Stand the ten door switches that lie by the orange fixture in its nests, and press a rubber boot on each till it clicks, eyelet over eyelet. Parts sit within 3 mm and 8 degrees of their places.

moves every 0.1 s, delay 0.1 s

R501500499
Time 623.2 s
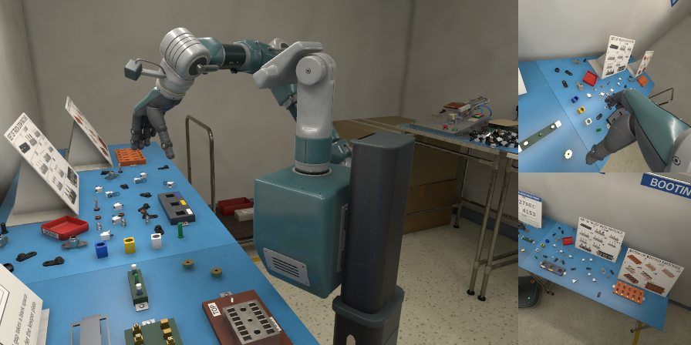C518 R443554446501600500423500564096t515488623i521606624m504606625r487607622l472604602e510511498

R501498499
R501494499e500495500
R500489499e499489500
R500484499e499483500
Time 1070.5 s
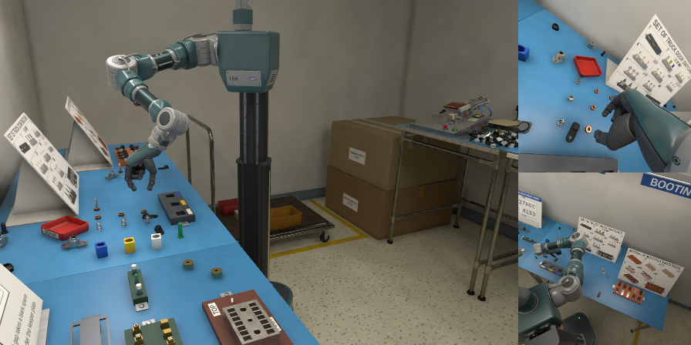C518 R414602518499600506401500483017t515524624i515569625m507544574r490540566l479539560e389522577

R531514456497483499500
R526517464496486499500
R519517474496490499500
R512516483497493499500
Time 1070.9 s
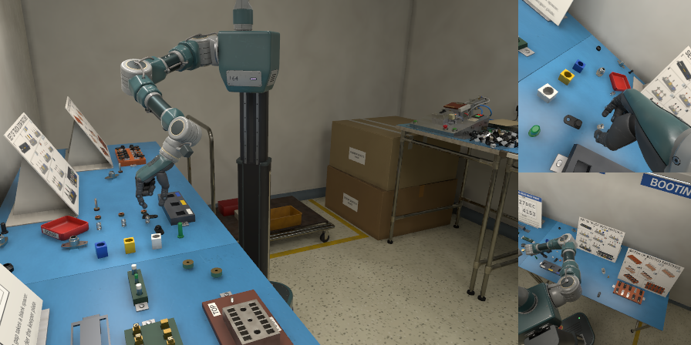C518 R427608499499600503408500460017t515524624i515569625m507544574r490540566l479539560e403525568

R506513492
R502509498
R501506501499500500500
hold
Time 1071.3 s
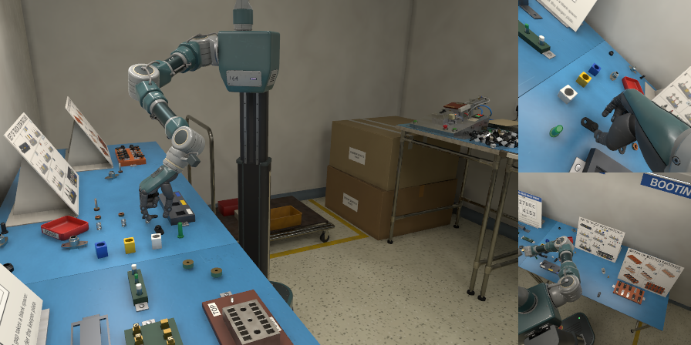C518 R430614493500600501411500454017t515524624i515569625m507544574r490540566l479539560e408529566

R501501502
hold
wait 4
R502500502
hold
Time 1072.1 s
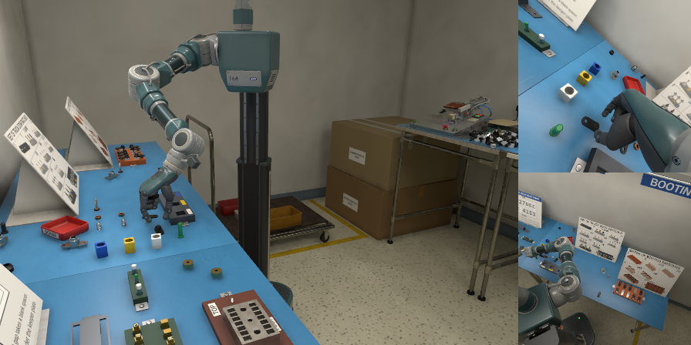C518 R430615494500600500411500454017t515524624i515569625m507544574r490540566l479539560e408529566

hold
R501499501
hold
R501500501t500502500i500499500
R500506501t500503500
R500514501t501507499i501494499m500500498r500500498l500500499
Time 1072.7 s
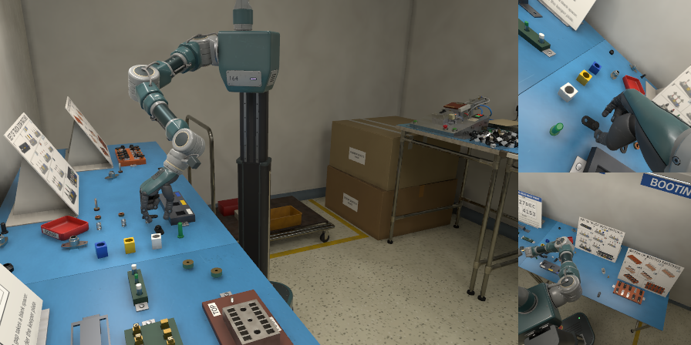C518 R430615494500600500411500454016t515525624i515569625m507544574r490540566l479539560e408529566

R500515501t499500500i500501500m499500500r500500499l500499500
R501511501t500503499i500497499l500500499
Rt499498501i499501501m500500501r500500501l500500501
Rt500502500i500499500
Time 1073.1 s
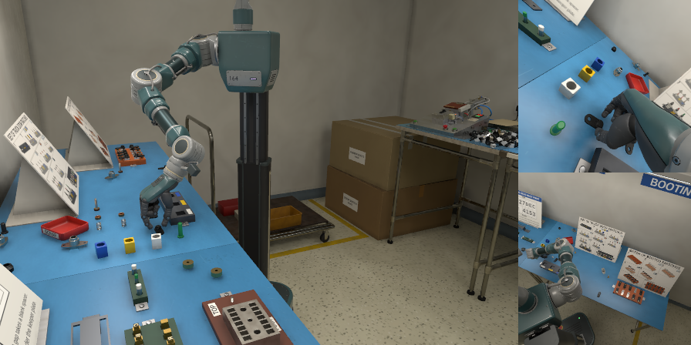C518 R430620494500600500411500454012t515528624i515567625m506544574r490540565l478539559e410532566

R501499501t501506499i501495499m500500498r500500499l501500499
Rt500499500i500499500m500500501r500500501l501500500
Rt500500501m500500501r500500501
Rt499502501i499499501r500500501
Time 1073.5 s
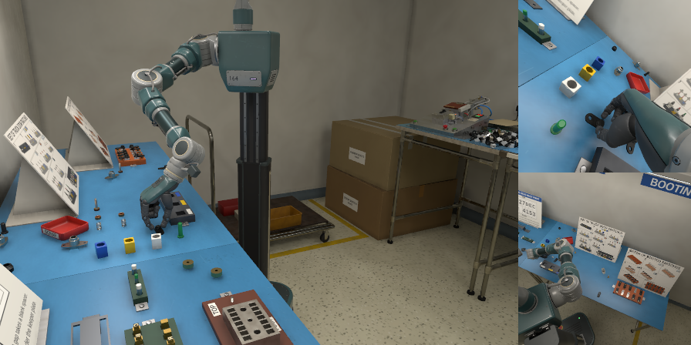C518 R430621494500600500411500454009t515531624i516565625m506543574r490540566l479539559e410533566

Rt500504500i500497500
Rt500506500i500495500
Rt500506500i500495500
Ri500495500
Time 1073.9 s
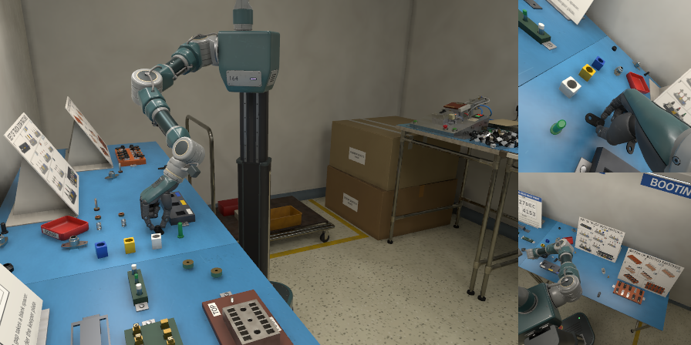C518 R430621494500600500411500454004t515534625i515562626m506543574r490540566l479539560e410533566

Rt500503499i500497499r500500499
Rt501507497i501493497m500500497r500500497l500500498
R501499501t501510496i502490496l500500497
R501489501499500499500m500500497r500500497
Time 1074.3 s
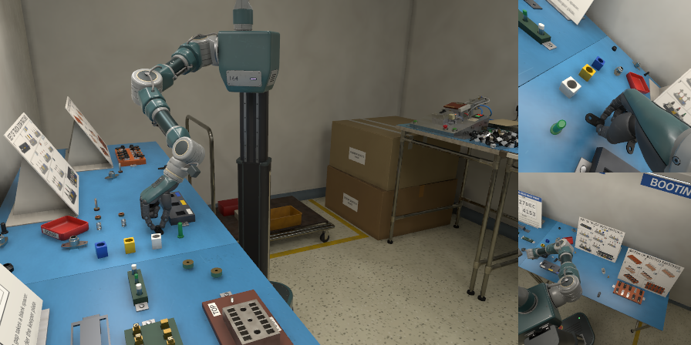C518 R430621494500600500411500454001t515536624i516560625m506544573r490540565l479539558e410533566

R501476501499501499500t501511496i502491497m500500497r500500497l501500497
R498468509499508499500i501491497m500500497r500500497
R494468521498517499500i501490497m500500497r500500497l501501498
R485472537499522500500m500500497r500500497l500500498
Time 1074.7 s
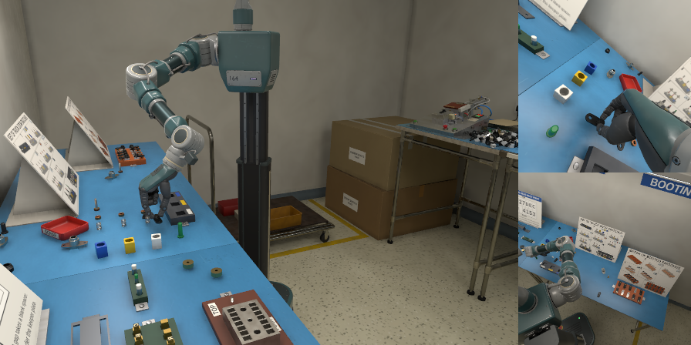C518 R429611496501600499408501461000t515537624i516560625m506544569r490540561l479539555e406528567

R477478549501522500500t501510497m500500497l500500498
R472486557502519500500m500500497r500501497l500500498
R471491559503517500500
R471494560504515500500m500500497l500501499
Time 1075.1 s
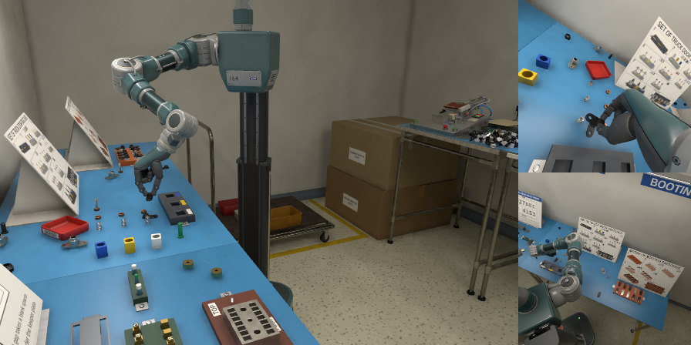C518 R419603516501600498401501489000t515537624i516559625m507544566r490540558l479540553e393524574

R471495559504513500500
R471497559504512500500m500501498r499501499l500501499
R470499559504511500500
R470500560504511500500
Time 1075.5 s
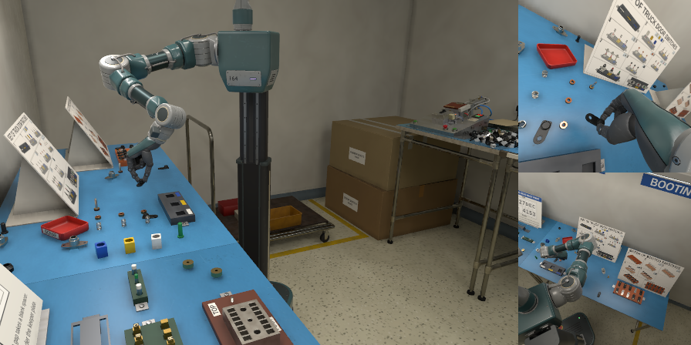C518 R406601541501600503400501508000t515537624i516559625m507545563r490541557l478541551e378522589

R471500559504511500500r500502499l500501499
R472500559504511500500
R472500559503510500500
R472500559503510499500
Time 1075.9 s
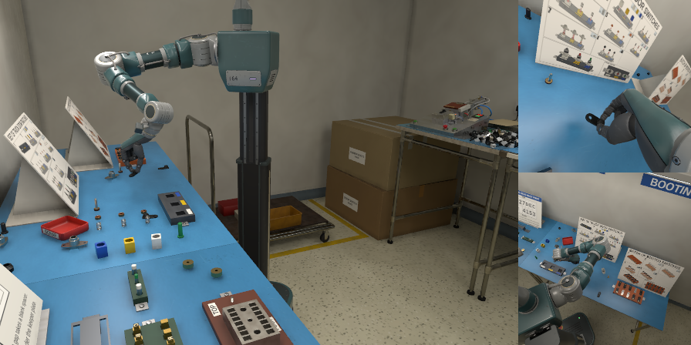C518 R393601565502600507403501524000t515537624i516559625m507545563r490543556l478542550e367520608

R472501559503510499500
R473501558502510499500
R473501558502510500500
R473501559502510500500
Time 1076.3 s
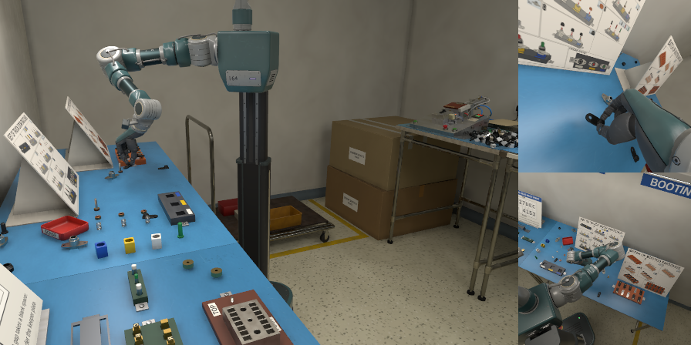C518 R381601590505599510407501537000t515537624i516559625m507545563r490543556l478542550e361515632

R474501559502511500500
R474501560501511500500
R474500560501511500500
R474500560501511500500
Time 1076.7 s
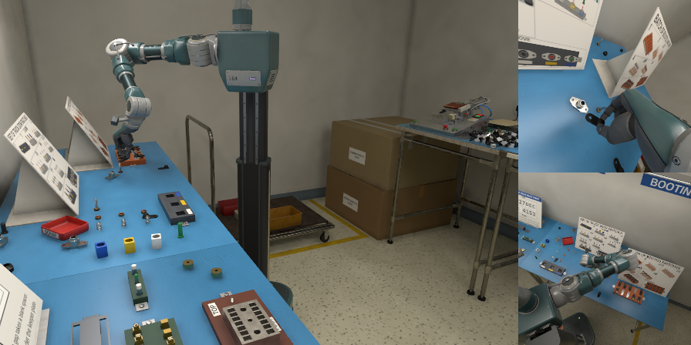C518 R369602615507599511414501551000t515537624i516559625m507545563r490543556l478542550e362508656

R475501560500512500500e519479551
R475501560499512500500e523480549
R476500560499513501500
R477500561499513502500
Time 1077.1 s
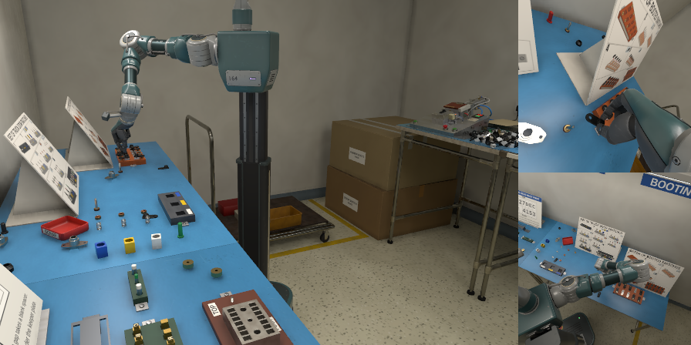C518 R358603640509599509424501565000t515537624i516559625m507545563r490543556l478542550e369499678

R478500561498514502500e523481530
R479500561498515503500e523485528
R480499561498516504500e523490526
R483499556498516504500
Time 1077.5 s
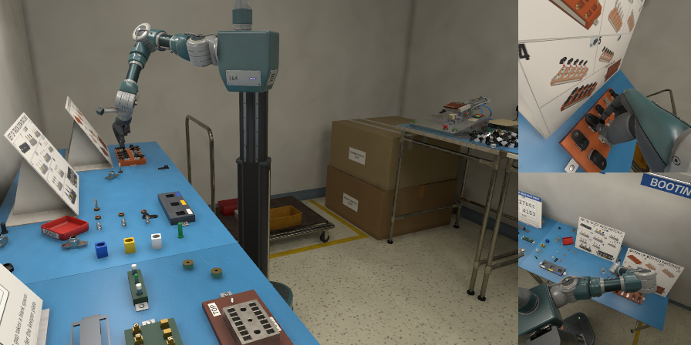C518 R348603666507600504440501580000t515537624i516559625m507545563r490543556l478542550e379491691

R487499549497515505500
R491500538498512505500
R494501527499509504500
R497504513500505502500e502505503
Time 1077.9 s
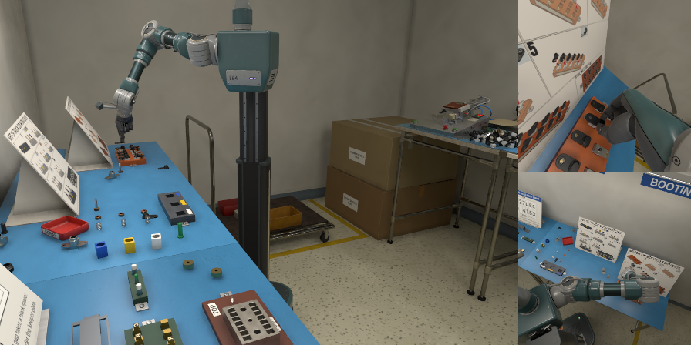C518 R342603685501600500457501590000t515537624i516559625m507545563r490543556l478542550e387488699

R499506503
R501505499
R501503499500500500500
hold
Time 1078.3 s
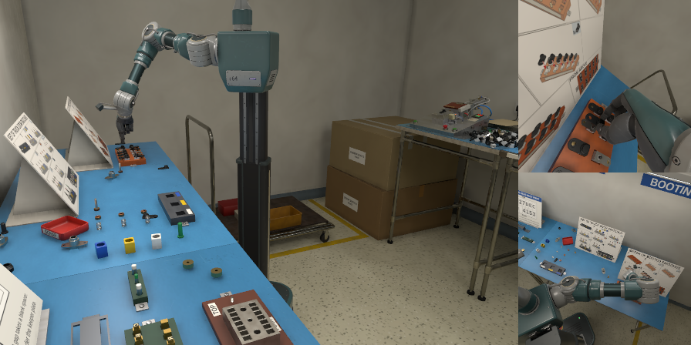C518 R341605688500600500459500591000t515537624i516559625m507545563r490543556l478542550e387489699

hold
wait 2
R501499498
R501499497
R501499497
